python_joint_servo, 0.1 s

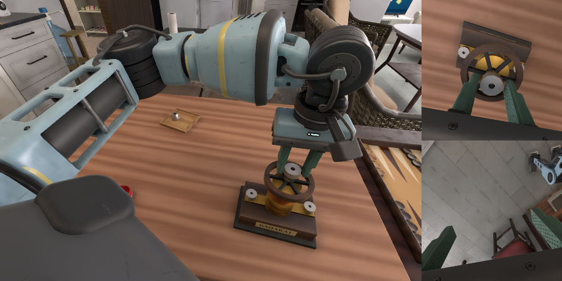R joints 137 34 56 132 63 97 7, 14 -527 1052, 0 0 -100, 0 100 0, 110. L joints 126 27 -85 101 -83 97 -78, 489 93 986, 1 0 -100, -47 88 -1, 37. Torso joints 381. Base. Head 40 42. Camera 188 53 1290, 57 47 -67, 64 -77 0
right.servo_j([2.390, 0.600, 0.969, 2.303, 1.099, 1.692, 0.130])
right.gripper.move(0.110)
left.servo_j([2.197, 0.478, -1.481, 1.758, -1.444, 1.687, -1.359])
left.gripper.move(0.037)
torso.move(0.381)
base.move(0.000, 0.000, 0.000)
head.move(0.692, 0.734)

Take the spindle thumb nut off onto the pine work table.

left.servo_j([2.178, 0.477, -1.456, 1.758, -1.454, 1.703, -1.751])
left.gripper.move(0.000)
head.move(0.690, 0.734)
